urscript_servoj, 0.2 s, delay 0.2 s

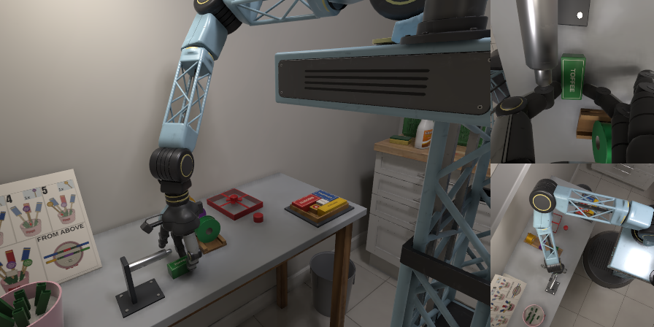R joints -5 83 36 112 -108 38 124, 451 315 36, 0 0 -100, 100 -4 0, 30, tips 0 -28 175, 30 107 171, 0 25 177, -30 109 169. Torso joints 818. Camera -184 576 546, 75 -57 -34, -62 -78 -5
servoj([-0.0792, 1.4423, 0.6228, 1.9546, -1.8771, 0.6558, 2.1607])
rq_move(205)
set_thumb([0.000, -0.028, 0.175])
set_index([0.030, 0.107, 0.171])
set_middle([0.000, 0.025, 0.177])
set_ring([-0.030, 0.109, 0.169])
set_torso([0.818])

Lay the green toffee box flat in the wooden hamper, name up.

servoj([-0.0571, 1.3705, 0.6590, 2.0148, -1.8216, 0.6717, 2.1362])
rq_move(229)
set_thumb([0.000, -0.022, 0.173])
set_index([0.030, 0.107, 0.170])
set_middle([0.000, 0.015, 0.174])
set_ring([-0.030, 0.100, 0.174])
